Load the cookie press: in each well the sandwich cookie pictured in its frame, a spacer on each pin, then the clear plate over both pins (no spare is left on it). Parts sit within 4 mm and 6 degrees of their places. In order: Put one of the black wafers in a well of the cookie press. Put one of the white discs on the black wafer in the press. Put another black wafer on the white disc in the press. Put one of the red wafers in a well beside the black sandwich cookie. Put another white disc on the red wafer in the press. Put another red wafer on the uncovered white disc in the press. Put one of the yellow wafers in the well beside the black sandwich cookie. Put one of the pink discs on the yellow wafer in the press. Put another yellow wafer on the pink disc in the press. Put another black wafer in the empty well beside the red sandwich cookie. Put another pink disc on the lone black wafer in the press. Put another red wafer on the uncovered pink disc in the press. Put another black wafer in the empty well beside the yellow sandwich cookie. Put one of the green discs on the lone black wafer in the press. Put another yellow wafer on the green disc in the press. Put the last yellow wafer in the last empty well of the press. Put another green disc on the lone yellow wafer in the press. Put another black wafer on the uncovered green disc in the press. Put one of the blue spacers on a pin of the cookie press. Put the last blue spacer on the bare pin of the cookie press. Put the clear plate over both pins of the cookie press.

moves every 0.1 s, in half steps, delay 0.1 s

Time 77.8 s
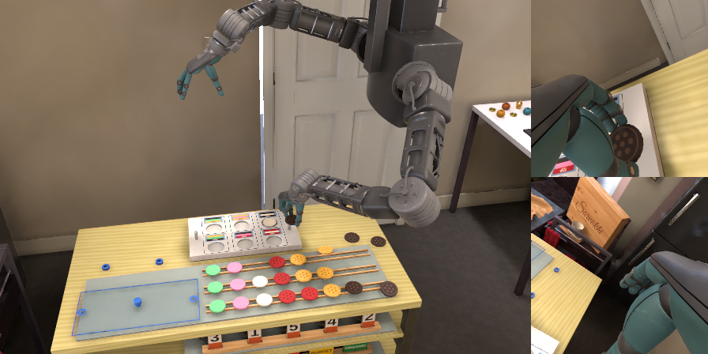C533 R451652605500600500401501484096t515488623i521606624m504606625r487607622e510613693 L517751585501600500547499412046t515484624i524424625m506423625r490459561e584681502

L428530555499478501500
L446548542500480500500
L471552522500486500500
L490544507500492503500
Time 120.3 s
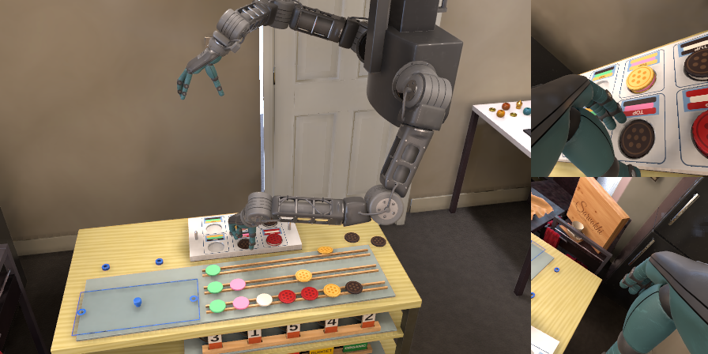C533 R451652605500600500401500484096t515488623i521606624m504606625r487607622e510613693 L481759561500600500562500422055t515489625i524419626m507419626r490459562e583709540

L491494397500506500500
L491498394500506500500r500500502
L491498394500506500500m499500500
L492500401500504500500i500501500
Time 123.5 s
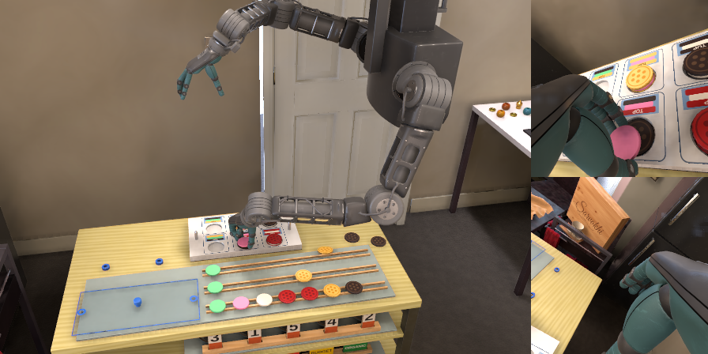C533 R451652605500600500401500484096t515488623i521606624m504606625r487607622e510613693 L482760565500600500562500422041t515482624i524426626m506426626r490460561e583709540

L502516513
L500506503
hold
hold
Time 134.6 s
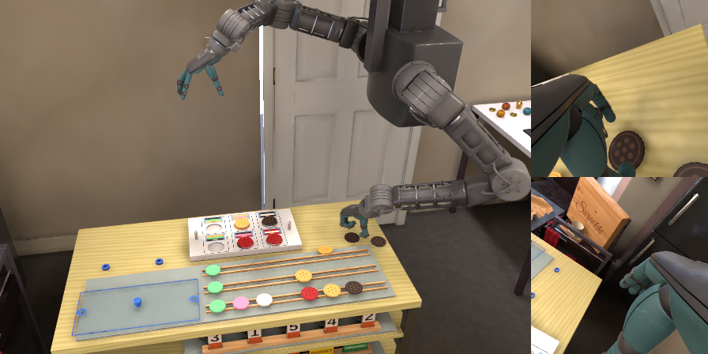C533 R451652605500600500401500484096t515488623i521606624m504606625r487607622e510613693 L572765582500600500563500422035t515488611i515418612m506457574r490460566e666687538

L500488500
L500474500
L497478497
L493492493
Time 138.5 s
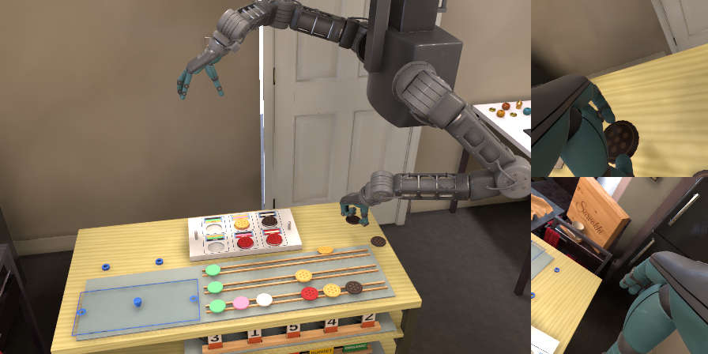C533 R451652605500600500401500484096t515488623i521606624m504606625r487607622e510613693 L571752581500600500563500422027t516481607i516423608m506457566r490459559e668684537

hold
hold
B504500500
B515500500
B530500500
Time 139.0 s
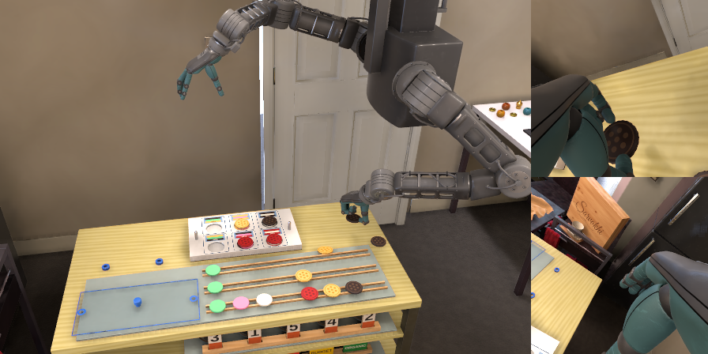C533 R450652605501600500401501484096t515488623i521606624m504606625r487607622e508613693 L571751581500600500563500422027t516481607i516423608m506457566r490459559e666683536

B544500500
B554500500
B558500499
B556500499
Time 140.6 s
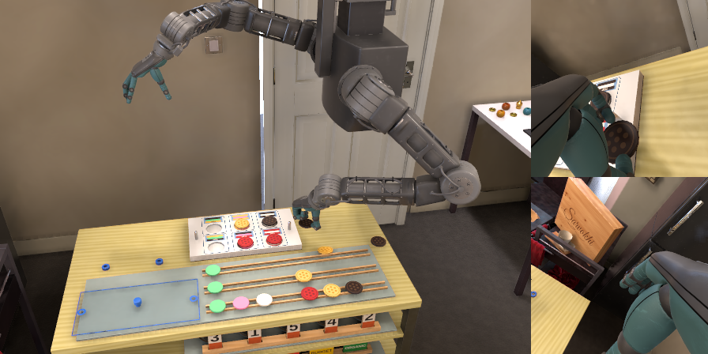C533 R412652599500600500401500484096t515488623i521606624m504606625r487607622e471613687 L530752574500600500563500422027t516481607i516423608m506457566r490459559e626687530

L422506514
L408508517e417578520
L400508520e407576525
L394508521e399568525
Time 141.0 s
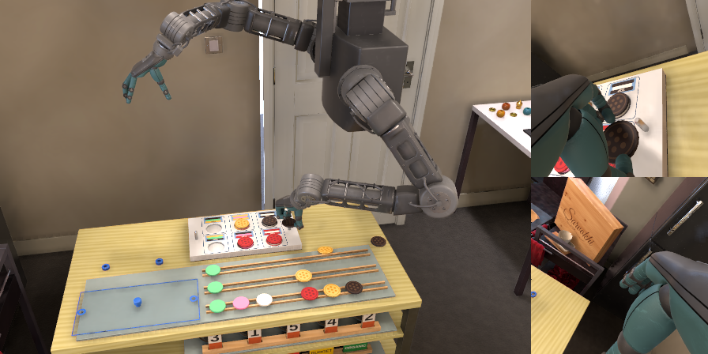C533 R411652599500600500401500484096t515488623i521606624m504606625r487607622e471613687 L516753577500600500563500422027t516481607i516423608m506457566r490459559e615698532

L393508519e396558522
L396508519e397548523
L397508521e397538523
L397508521e397528526
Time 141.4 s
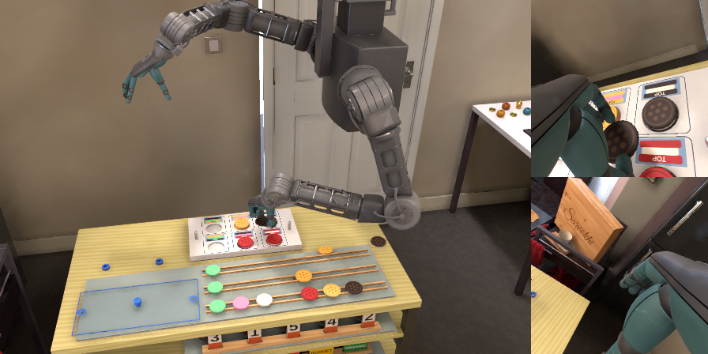C533 R411652599500600500401500484096t515488623i521606624m504606625r487607622e471613687 L494755581500600500563500422027t516481607i516423608m506457566r490459559e593711537

L396508519e397520526
L397510521e399514528
L399510519e397504509
L406516518e402494495
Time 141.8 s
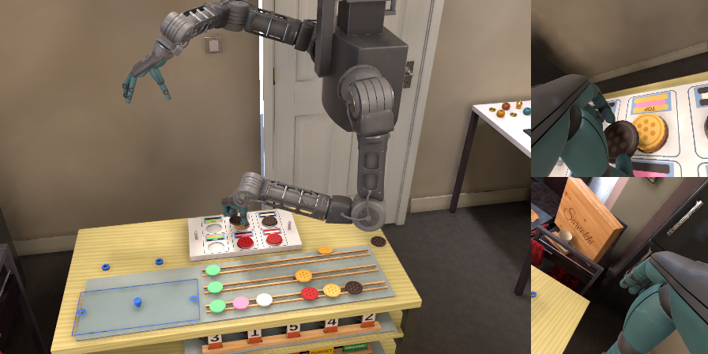C533 R411652599500600500401500484096t515488623i521606624m504606625r487607622e471613687 L472757585501600500563500422027t516481607i516423608m506457566r490459559e571716543

L418520513e415488488
L449526510e443488484
L477528503e473492488
L496520499
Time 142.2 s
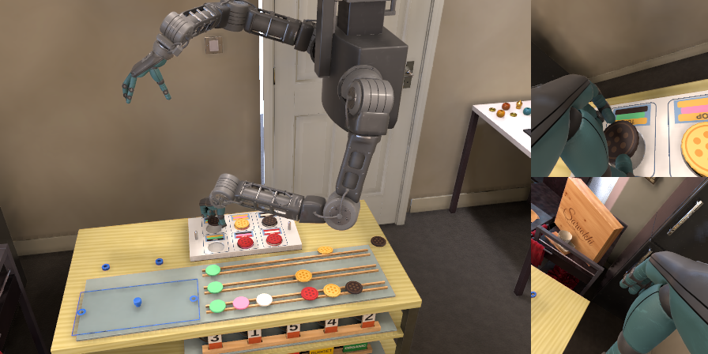C533 R411652599500600500401500484096t515488623i521606624m504606625r487607622e471613687 L455761589501600500563500422027t516481607i516423608m506457566r490459559e553714541

L500508500
L500502500
Lt499498499i501504499m500499499r500499499
L500500500500502500500
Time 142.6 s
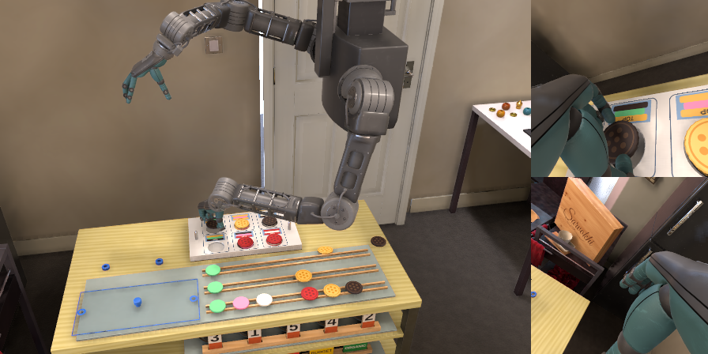C533 R411652599500600500401500484096t515488623i521606624m504606625r487607622e471613687 L455763589500600500563500422027t516481607i516423608m506457566r490459559e552714541

L500504500
L500510497
L503512497
L503512497i500503499
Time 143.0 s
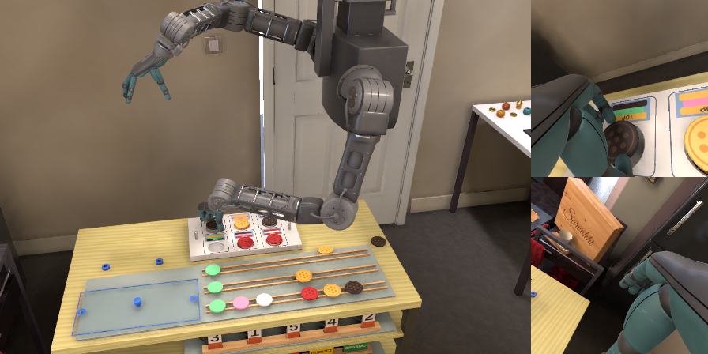C533 R411652599500600500401500484096t515488623i521606624m504606625r487607622e471613687 L455764588500600500562500422027t516481607i516423608m506456565r490458558e552713540

L501508499t500499500i500501500
L500506500t500501500i500499500
L500502500t499503502i499497503
Lt499505504i499495506
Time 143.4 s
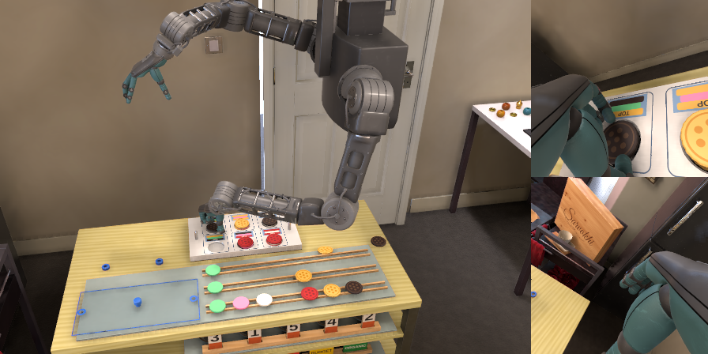C533 R411652599500600500401500484096t515488623i521606624m504606625r487607622e471613687 L455766588500600500562500422028t516482607i516423608m506456565r490458558e552714541

Lt499505504i499497504m500501503r500501503
L500498500i500498502m500501505r500501505
L500488500i499497501r500501504
L500470500
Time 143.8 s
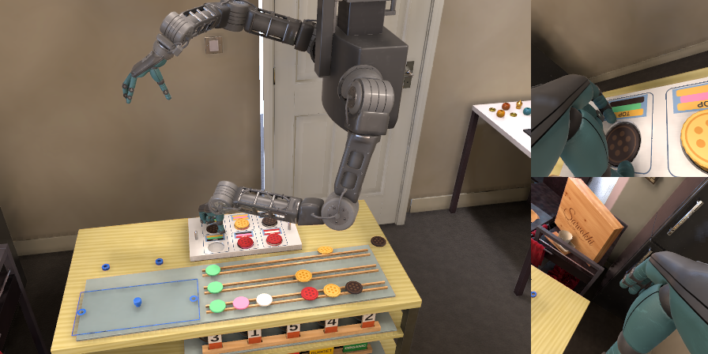C533 R411652599500600500401500484096t515488623i521606624m504606625r487607622e471613687 L455766588500600501562500422034t515487611i516420612m506457569r490459561e553714540

L499448499m500500502r500501501
L499436499m500500503r500501502
L499442499i500500499m500500503r500501503
L499456501m500500503
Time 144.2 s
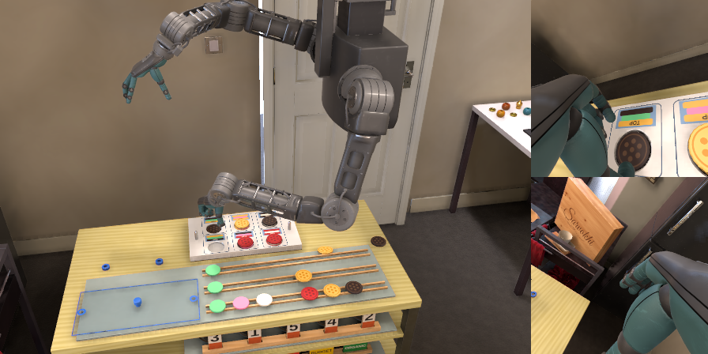C533 R411652599500600500401500484096t515488623i521606624m504606625r487607622e471613687 L455755588500600500562500422035t515487611i515418613m506457572r490460564e552713538

L499476501r500500502
L500492500
hold
hold
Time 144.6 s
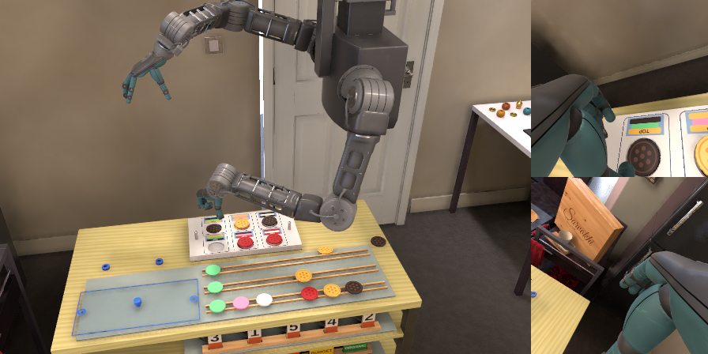C533 R411652599500600500401500484096t515488623i521606624m504606625r487607622e471613687 L455751588500600500562500422035t515487611i515418612m506457574r490460566e551713538

hold
Lt501502503i500497504m500500504
Lt502509510i502489511m499495523
Lt500516512i505482512m499472544
Lt501520508i505484508m500448544
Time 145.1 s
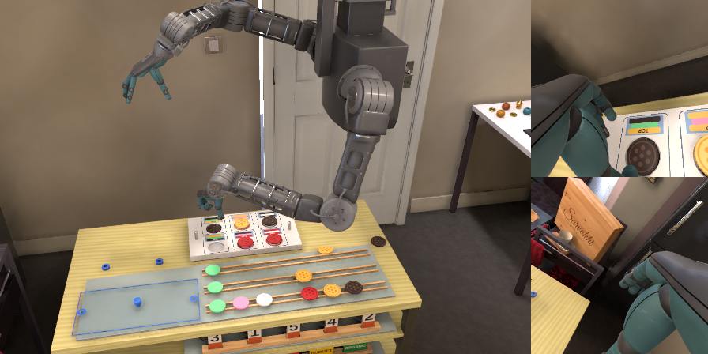C533 R411652599500600500401500484096t515488623i521606624m504606625r487607622e471613687 L455751588500600500562500422046t516493618i516410620m505456589r490460566e551713538

Lt499515502i506491502m501445526
Lt501508500i505495500m501463507
Lt499504500m501483500
hold
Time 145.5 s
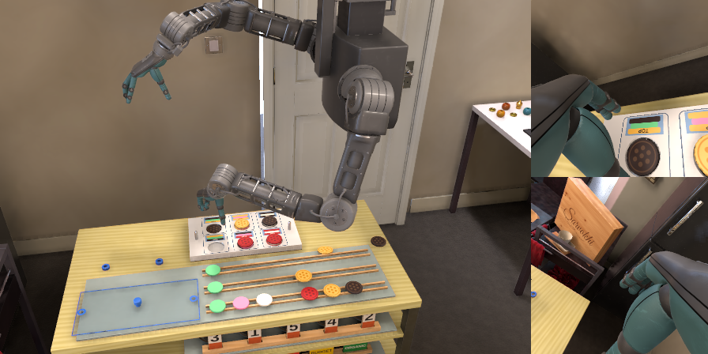C533 R411652599500600500401500484096t515488623i521606624m504606625r487607622e471613687 L455751588500600500562500422096t516512623i523397625m506396625r490460566e551713538

Lt499494501i500502500m500504500
L501502487t500488501i500511500m500512500
L502504469t500485501m500512500
L503508442t500487500i500507499m500512500
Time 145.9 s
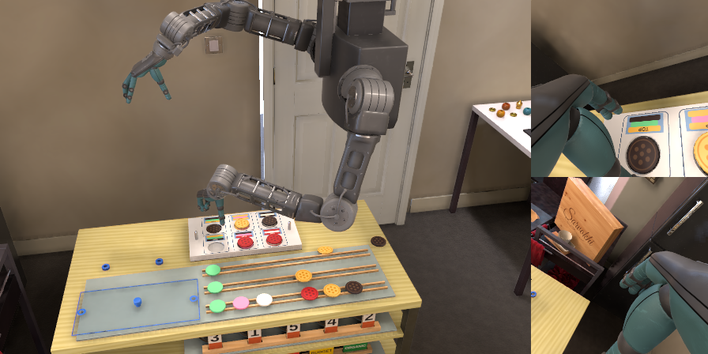C533 R411652599500600500401500484096t515488623i521606624m504606625r487607622e471613687 L455751585500600500562500422080t515501624i523407626m506405625r490460566e552712536

L504510421500502500500t500487500i500509499m500512500e516492466
L505514402500504500500t500494500i500512500m500512500e518488459
L506516392500506500500t500494500i500511500m500505500e516484452
L506516387500506500500t500495500i500505500m500505500e513482452
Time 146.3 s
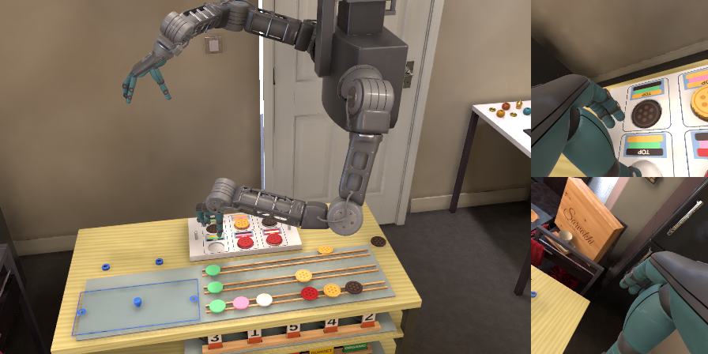C533 R411652599500600500401500484096t515488623i521606624m504606625r487607622e471613687 L456754566500600500560500420057t515490624i523419625m506418625r490460566e555710528

L506514387500506500500t500496500i500501500m500502500
L506514395500506500500t500499500i500501500m500502500
L505516405t500498500i500502500m500501500
L503516428500504500500t500499500i500501500
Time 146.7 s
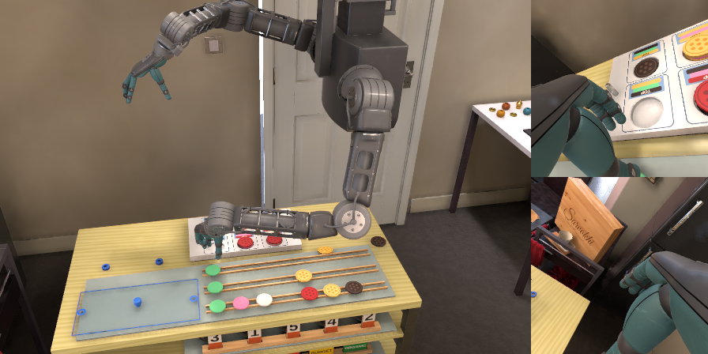C533 R411652599500600500401500484096t515488623i521606624m504606625r487607622e471613687 L457756546500600501557501418052t515487624i523420625m506420625r490460566e557707521

L503518453
L502512477
hold
hold
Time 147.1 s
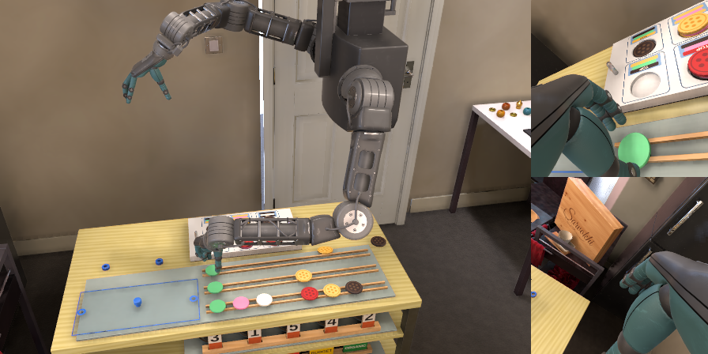C533 R411652599500600500401500484096t515488623i521606624m504606625r487607622e471613687 L458759537500600501556501417050t515486624i523421625m506420625r490460566e557705517

hold
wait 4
L501516501
L501528501
L503532503
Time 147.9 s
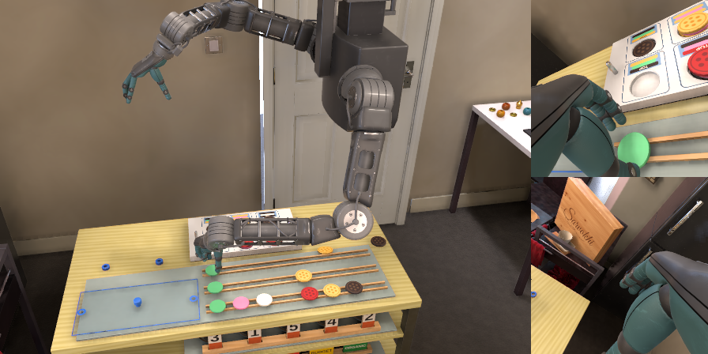C533 R411652599500600500401500484096t515488623i521606624m504606625r487607622e471613687 L458760538500600500556501417050t515486624i523421625m506420625r490460566e557705517

L500524500t500495500i500505500m500505500
L500514500
L499506501i500505500m500505500
Lt500501500i500501500m500502500
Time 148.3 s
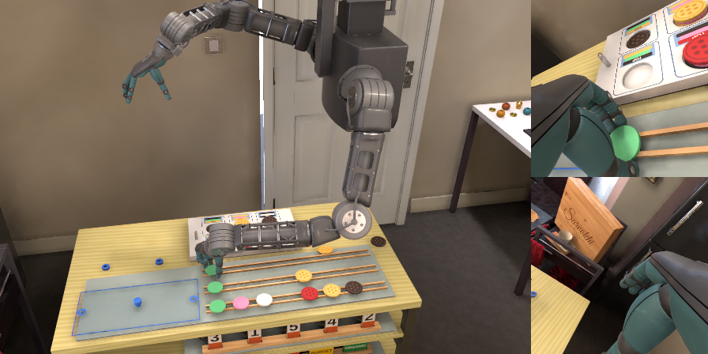C533 R411652599500600500401500484096t515488623i521606624m504606625r487607622e471613687 L458766538500600501556501417043t516482624i523425625m506424626r490460566e557706519

L500498500t500496499i500501499m500502499r500500499
L501486501i500501500r500500497
L500474506t500495500i500502500
L496466530r500500497
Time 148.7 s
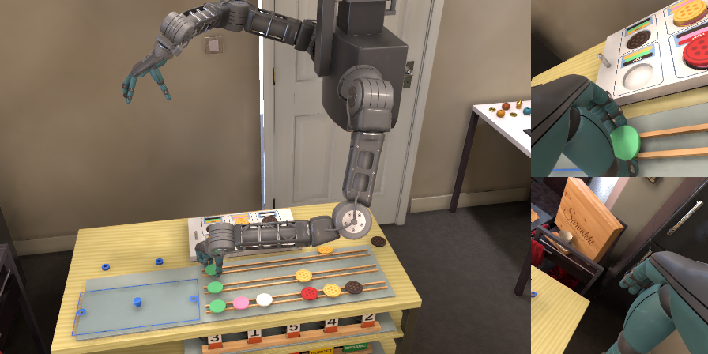C533 R411652599500600500401500484096t515488623i521606624m504606625r487607622e471613687 L458764538500600500556501417042t516482624i524425625m506425625r490460564e557705518

L494468558500498500500m500502500r500499498
L493480585500496500500i500503500r500499498
L494490599500496500500
L492496603500496500500e491522547
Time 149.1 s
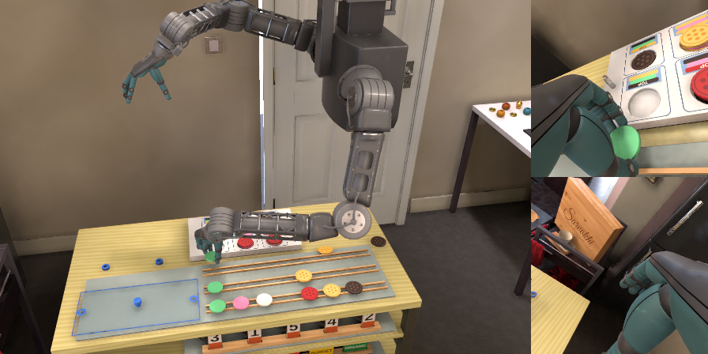C533 R411652599500600500401500484096t515488623i521606624m504606625r487607622e471613687 L457759551500600500557500418041t515482625i524426626m506425625r490459561e556708523

L492498603500494500500t500495499m500503499
L494500605
L495502601500496500500
L493504593500496500500
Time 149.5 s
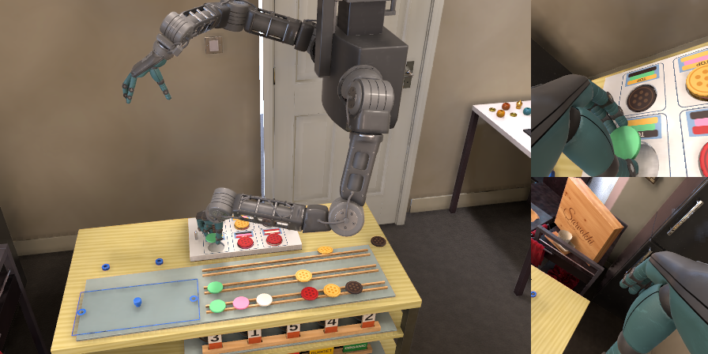C533 R411652599500600500401500484096t515488623i521606624m504606625r487607622e471613687 L456758573500600500560500420041t515481624i524426626m506426625r490459561e554712533

L495510581500496500500
L497518555
L501522528501498501500
L500516508
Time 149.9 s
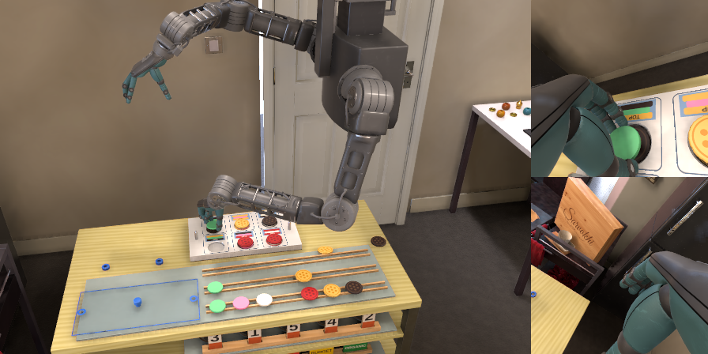C533 R411652599500600500401500484096t515488623i521606624m504606625r487607622e471613687 L455760587500600500562500421040t515481624i524426626m506426625r490459561e552713539

hold
hold
hold
L500500500
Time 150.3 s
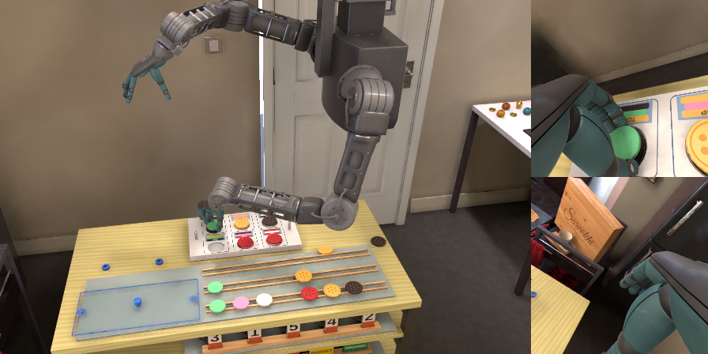C533 R411652599500600500401500484096t515488623i521606624m504606625r487607622e471613687 L455762588500600501562501422040t515481624i524426626m506426625r490459561e552713540

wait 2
L501500499
L501500499499500499500t500498500i500501500m500501500
Lt500501500i500501500m500501500
L500502500t500502500i500498500m500498500
Lt500504500i500495500m500496500
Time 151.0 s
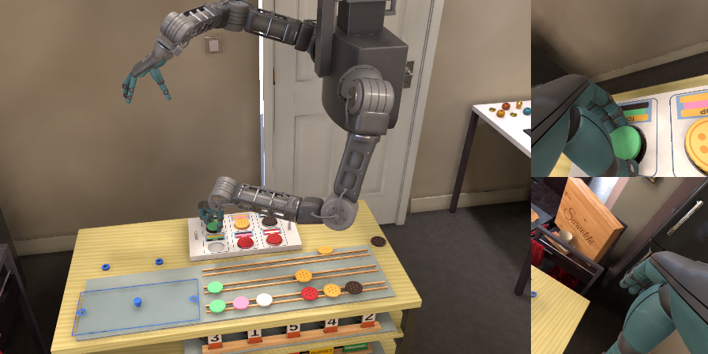C533 R411652599500600500401500484096t515488623i521606624m504606625r487607622e471613687 L455762588500600500562500422042t515483624i524426626m506426625r490459561e552713540

L504494498m500495500
L510484493m500497500
L525478480i500497500r500500502
L547480462r500501503e552500472
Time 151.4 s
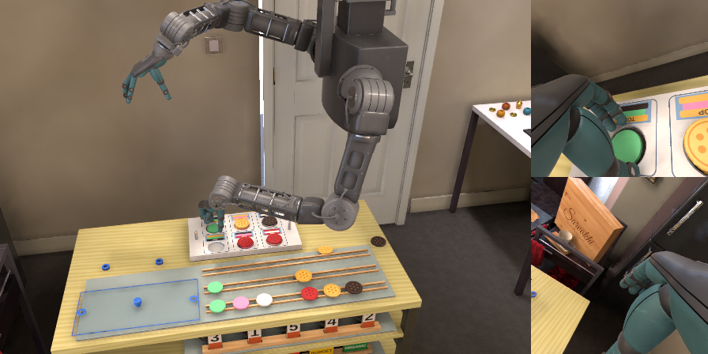C533 R411652599500600500401500484096t515488623i521606624m504606625r487607622e471613687 L456760587500600500562500422050t515486624i524422626m506421625r490459561e555713538

L568488446t500502500i500497500m500498500r500501504
L579496438
L583498433m500498500r500500502
L585498432500500500500
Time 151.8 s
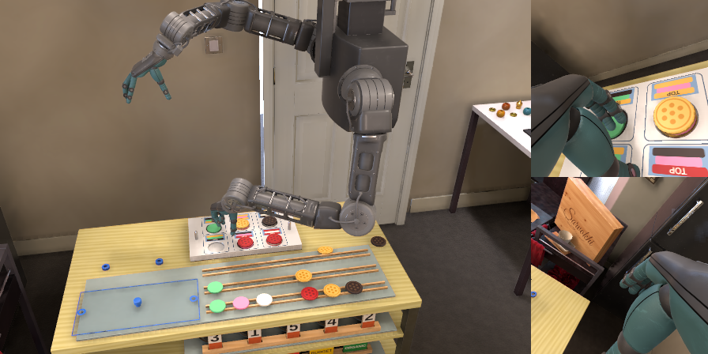C533 R411652599500600500401500484096t515488623i521606624m504606625r487607622e471613687 L468758578500600500562500422053t515487624i524419626m506420625r490460565e566712531

L586500433e592470453
L585500432e591464457
L586500433
L585500432
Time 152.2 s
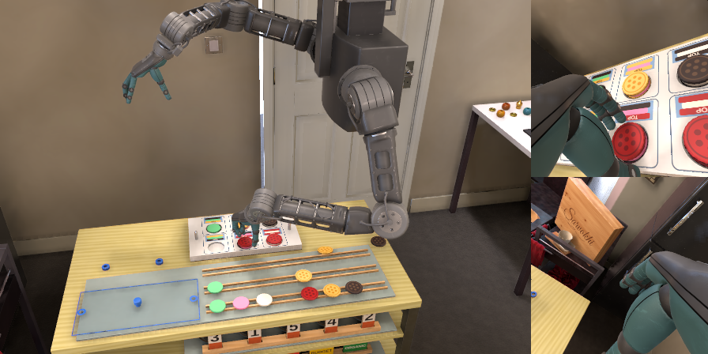C533 R411652599500600500401500484096t515488623i521606624m504606625r487607622e471613687 L487758564500600500562500422054t515487624i524418626m506419625r490460566e586706521

L585500432
L585500432e581436470
L586500430500498500500
L588500432
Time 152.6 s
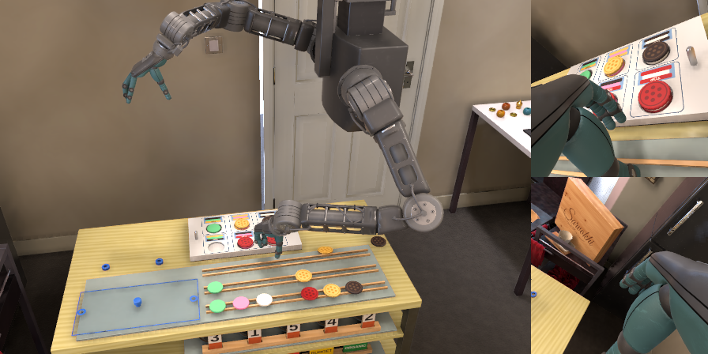C533 R411652599500600500401500484096t515488623i521606624m504606625r487607622e471613687 L507757548500600500562500422054t515487624i524418626m506419625r490460566e608690511

L584500436
L577502440e558444503
L561506453e544462509
L543512467e527478509
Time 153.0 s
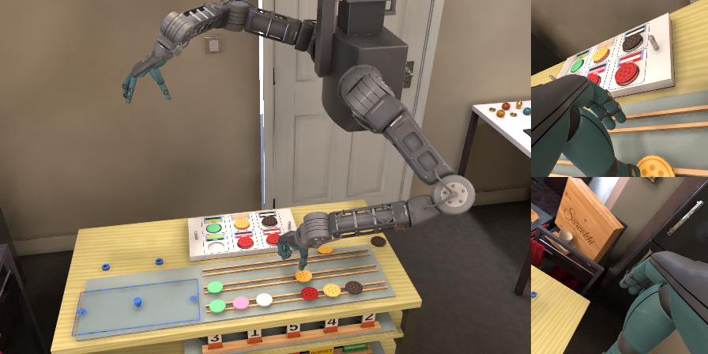C533 R411652599500600500401500484096t515488623i521606624m504606625r487607622e471613687 L523757535499600500563501422054t515488624i524418626m506419625r490460566e621678511

L524512481499500499500
hold
hold
hold
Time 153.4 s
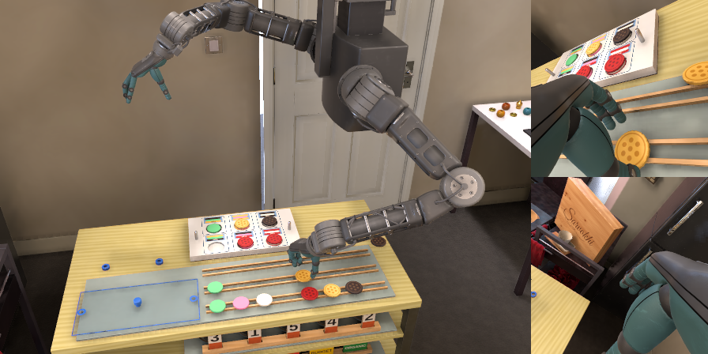C533 R411652599500600500401500484096t515488623i521606624m504606625r487607622e471613687 L528759531500600500563500422054t515488624i524418626m506419625r490460566e622676512

L499514501
L497528500
L497532500
L500526500t500495500i500505500m500505500
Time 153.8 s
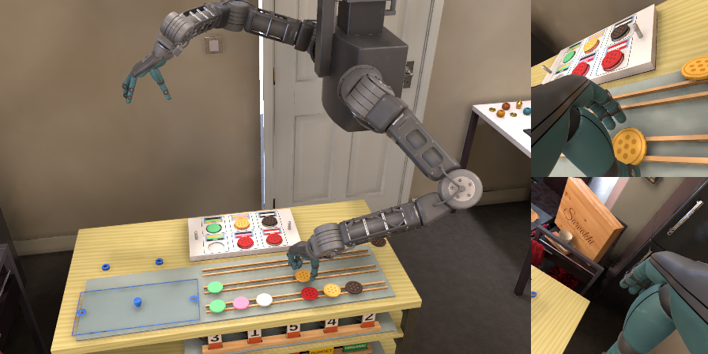C533 R411652599500600500401500484096t515488623i521606624m504606625r487607622e471613687 L527764531500600500563500422054t515488624i524418626m506419625r490460566e621678512

L501516501
L500506500t500495500i500505500m500505500
Lt500500499i500502500m500500501
L500498500t500496500i500502500m500501500r500500499
L499486501r500500497
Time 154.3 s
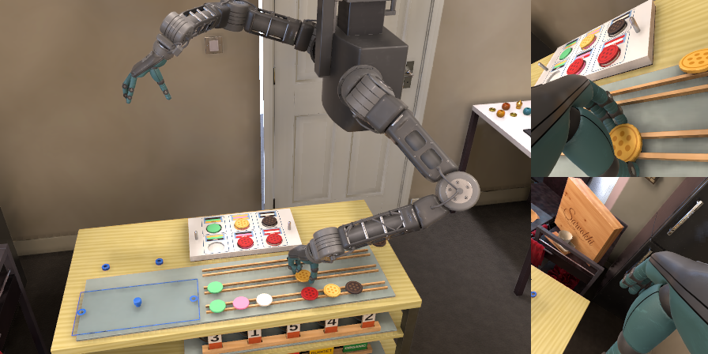C533 R411652599500600500401500484096t515488623i521606624m504606625r487607622e471613687 L527766531500600500563500422047t515485624i524423626m506422626r490460566e620679512

L492470506t500495500i500502499m500503499
L469466523i499503499m500504499r500500497
L443470542t500495499r500499498
L421480560r500499498
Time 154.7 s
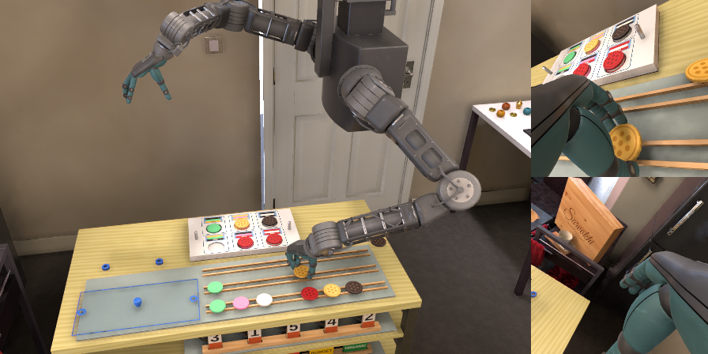C533 R412652599500600500401500484096t515488623i521606624m504606625r487607622e471613687 L525761533500600500563500422045t515484625i524424625m506423625r490460563e620679511

L414490567i500502500
L411496570
L412498571e421572524
L410500571e419572536
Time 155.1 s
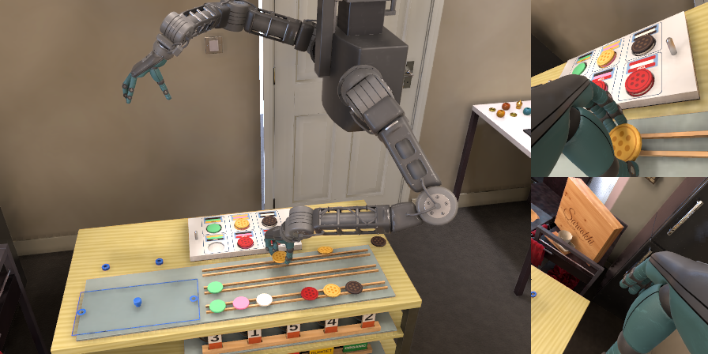C533 R411652599500600500401500484096t515488623i521606624m504606625r487607622e471613687 L505758548500600499563499422045t515484624i524424625m506423625r490459561e602694512

L411500573e416564539
L411500570e412556540
L412498568e412550546
L412498571
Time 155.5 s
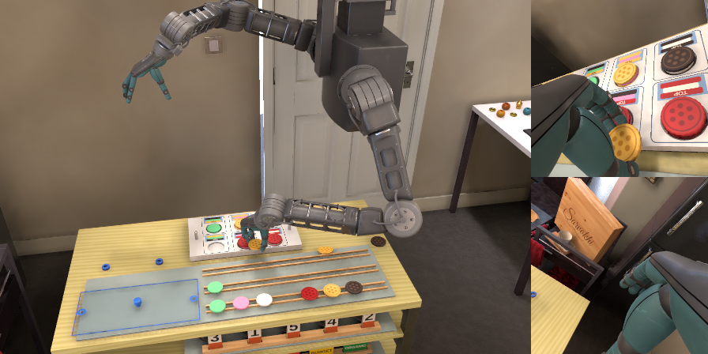C533 R411652599500600500401500484096t515488623i521606624m504606625r487607622e471613687 L487758563500600500563499422045t515484624i524424625m506423625r490459561e583707521

L412500571
L414500570
L414500567501502501500
L419504564
